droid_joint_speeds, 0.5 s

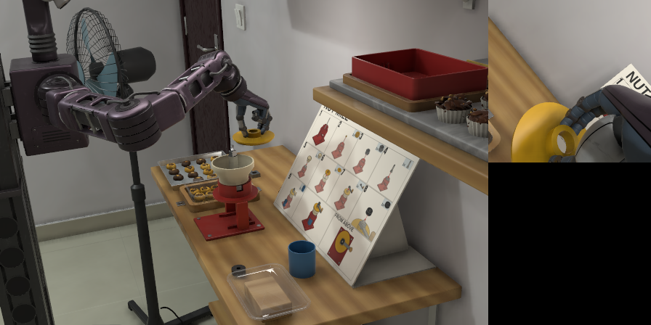R joints 90 71 -76 112 78 -70 30, 497 -268 209, 1 0 -100, 98 22 1, 28, tips 12 19 104, 20 60 105, 5 60 105, -8 35 48, -18 35 43. Torso joints 627. Base. Camera 54 -1596 666, 28 89 -36, 95 -32 -6

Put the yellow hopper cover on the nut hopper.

[0.01, 0.44, 0.15, 0.00, 0.63, -0.04, -0.94, 0.83, 0.000, 0.000, 0.000, 0.000, 0.000, 0.000, 0.000, 0.000, 0.000, 0.000, 0.000, 0.000, 0.000, 0.000, 0.000, 0.000, 0.000, 0.000, 0.000]
